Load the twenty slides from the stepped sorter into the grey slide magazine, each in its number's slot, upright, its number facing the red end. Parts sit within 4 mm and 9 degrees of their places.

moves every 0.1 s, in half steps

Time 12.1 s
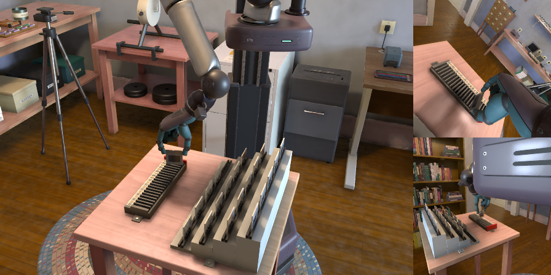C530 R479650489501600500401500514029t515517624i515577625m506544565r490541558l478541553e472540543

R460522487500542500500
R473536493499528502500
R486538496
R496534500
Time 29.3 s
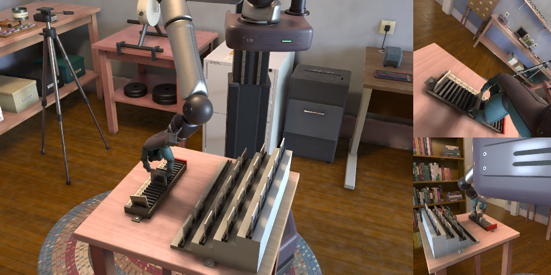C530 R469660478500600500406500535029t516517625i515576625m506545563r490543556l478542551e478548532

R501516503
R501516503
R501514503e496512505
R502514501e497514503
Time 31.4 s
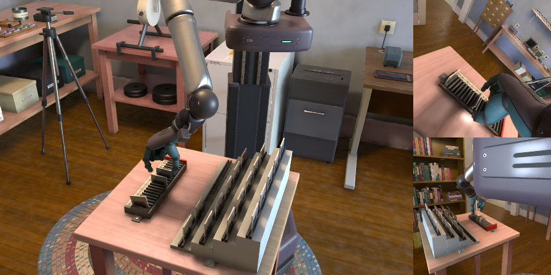C530 R473656474500600500401500513034t515513624i515580626m506544568r490540559l478541554e478544533

R562488442500410500500m500499505l500500503
R566498437500402500500m500499504r500501504l500500503e509476495
R567500435500400500500l500500502e505482498
R565502439498402499500r500500502e502488501
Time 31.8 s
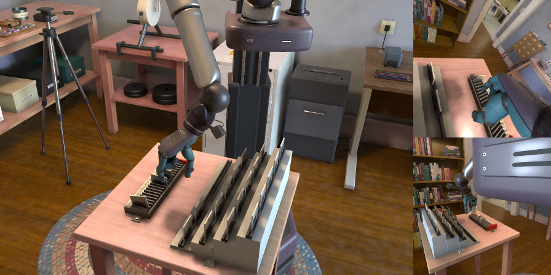C530 R484654463500600501409500458034t515513624i515580626m506543573r490541564l478540558e480539531

R562500442498408499500r500500502e505486498
R555500447498416499500l501500501e506490496
R548500453498426499500r500499501e506492496
R541500461498440499500l501499501e507494494
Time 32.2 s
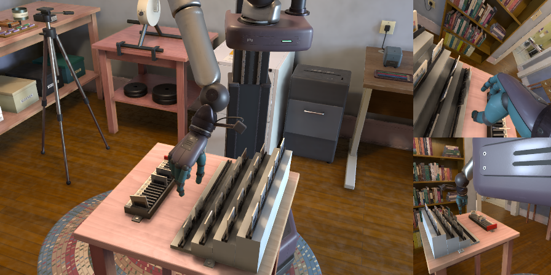C530 R494654453500600501442500418034t515513624i515580626m506543574r490541566l479540559e481538531

R532500470498452499500e507494494
R522504479498466499500e504498495
R514508488500478500500e504500495
R507510494
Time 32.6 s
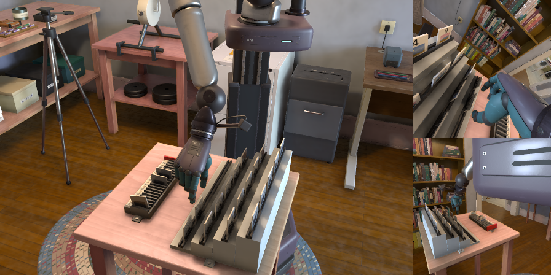C530 R498655449500600500463500407034t515513624i515580626m506543574r490540566l479539560e482538530

R504510500500496500500
hold
hold
R500502500
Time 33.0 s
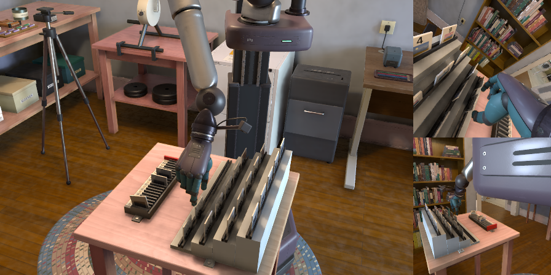C530 R499656449500600500465500406034t515513624i515580626m506543574r490540566l479539560e482539529

hold
hold
R501510503
R501520503
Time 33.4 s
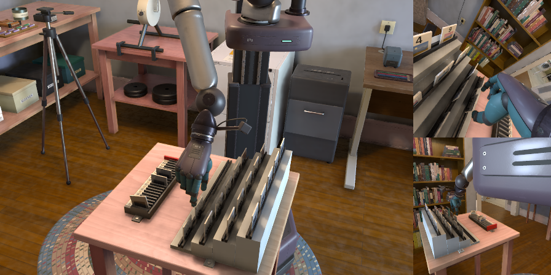C530 R499657448500600500465500406034t515513624i515580626m506543574r490540566l479539560e482539529

R501532503
R501538503
R502534501
R499524502t500505500i500495500
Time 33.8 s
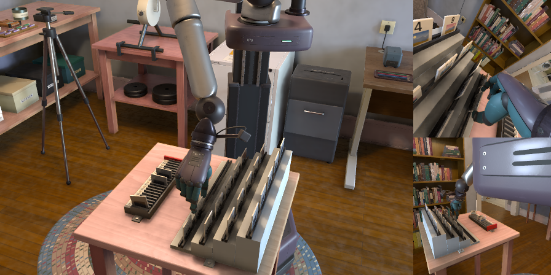C530 R499662448500600500465500406034t515513624i515580626m506543574r490540566l479539560e482544528

hold
R501504503t500505500i500495500
Rt500502500i500498500
R501500503t500506499i500493499m500500498r500501498l500501498
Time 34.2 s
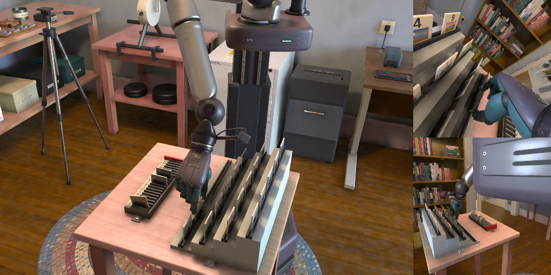C530 R499663448500600500465500406030t515516625i515577626m506543574r490540566l479539559e482545528

R499490502500502500500i501493499m500500497r500500497l500500497
R494476504500508500500t500507499i501492499m500500497r500500497
R481456509500524500500m500500497r500500497l500500498e498462510
R465444516500544500500m500500497r500500497l501501498e496456516
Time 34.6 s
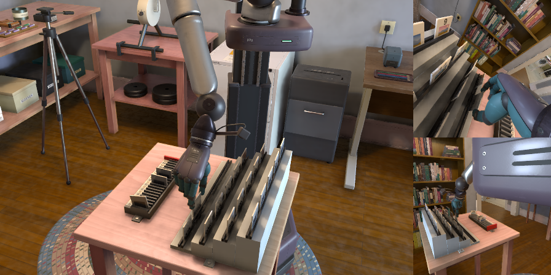C530 R497658449500600500457500410029t515516624i515576625m506543570r490540562l479539556e482542529

R447442523500568500500m500500497r500500497l501501498
R434450528500584500500
R427468530500596500500m500501498r500501498l500501498e505486498
R421484532500602500500e506506492
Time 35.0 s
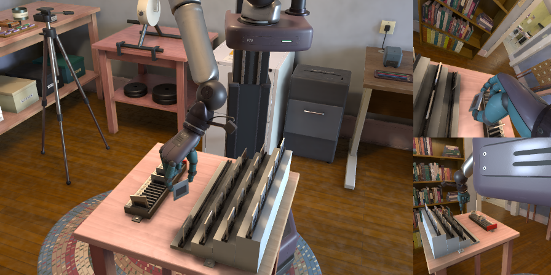C530 R485650453501600500419500441029t515516624i515576625m506544567r490540559l479541554e482537530

R421496534502604501500e506524485
R423500533502602501500m500500499r500501499
R428502530502594501500
R436504527502586501500
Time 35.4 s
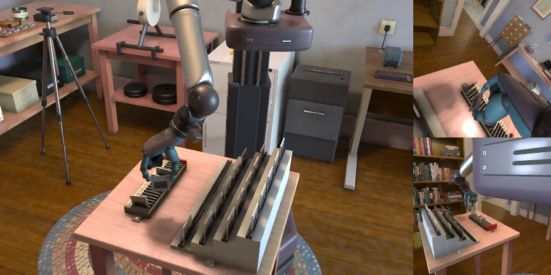C530 R472650458501600500400501497029t515516624i515576625m506544566r490541558l479541553e483541528

R447506523499572502500
R457512519499558502500
R468524515500542500500
R478536510502528501500
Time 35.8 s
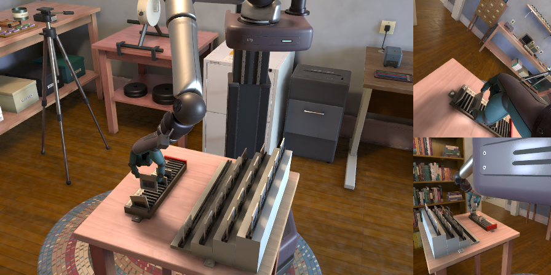C530 R464653461501600500405501530029t515516624i515576625m506544566r490541558l479541553e484547526

R489540506502516501500
R497536503
R501522503
hold
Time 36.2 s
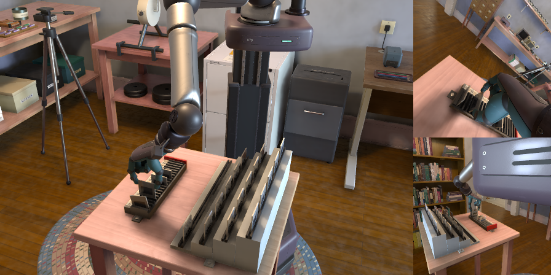C530 R463658462500600501406500535029t515516624i515576625m506544566r490541558l479541553e485553524

R501504503
hold
hold
Rt501509499i500491499
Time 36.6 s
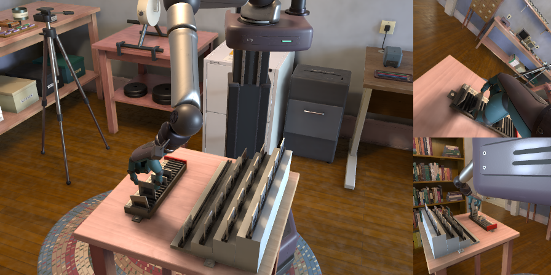C530 R463658462500600501406500535029t515516624i515576625m506544566r490541558l479541553e485553524

Rt502511499i501489499m500501499r499501499l500500499
R499504502i501489498m500501498r499501498
R499508502t501512498i501489498l500501498
R499512502m500500498r500501498
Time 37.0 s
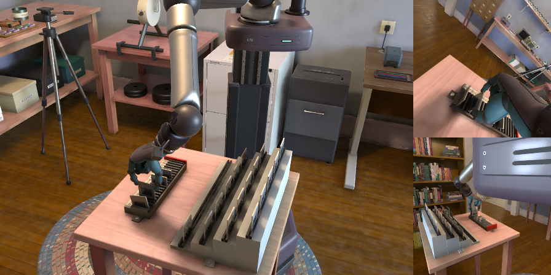C530 R463659462500600501406500535029t516516624i515576625m506545564r490542557l478542551e485554524

R502514501
R502514501
R502514501
R501514503
